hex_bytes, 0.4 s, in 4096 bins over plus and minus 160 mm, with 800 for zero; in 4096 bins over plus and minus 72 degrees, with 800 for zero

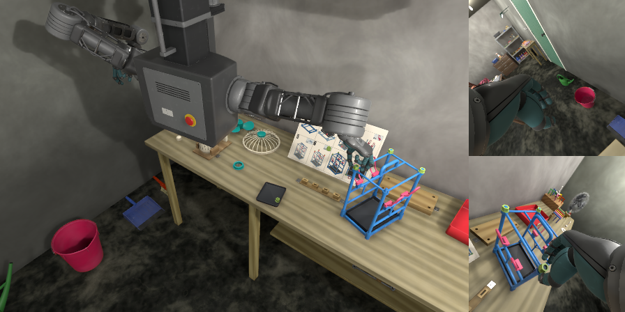R 448 781 889, 0 100 -1, 86 -1 -51, 29, tips 15 25 124, 24 68 125, 6 68 125, -10 42 61. L -544 625 1367, -1 100 0, 77 1 63, 26, tips 15 -26 124, 24 -68 126, 6 -67 125, -10 -40 66. Base. Camera 1078, -2 63 78, 100 3 0

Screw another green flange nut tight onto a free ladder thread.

7FB7FE8098087FD2CCB268008008008008008008008008008007F9824800800800800800800B87800800800800800800800800800800800800800800800
